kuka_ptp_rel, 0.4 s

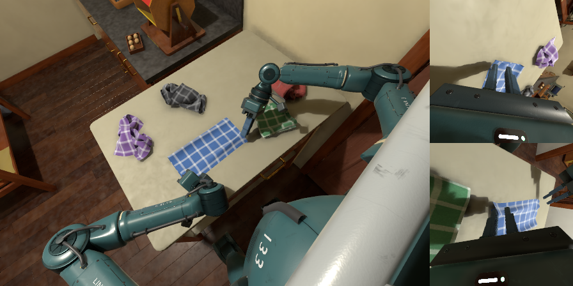R joints 63 53 -74 97 114 -75 12, 411 -148 873, -27 61 -74, -30 68 67, 16. L joints 75 30 -102 135 34 -106 30, 373 112 873, 60 17 -78, 75 23 62, 17. Torso joints 367. Base. Camera 153 85 1505, 41 -17 -90, -56 -83 -9

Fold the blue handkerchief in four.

R: PTP_REL {A1 5.38, A2 3.16, A3 -0.52, A4 4.26, A5 -4.09, A6 -2.10, A7 8.30}
R: GRIP(25.1)
L: PTP_REL {A1 1.10, A2 6.64, A3 8.08, A4 1.27, A5 10.86, A6 3.86, A7 1.38}
L: GRIP(24.3)
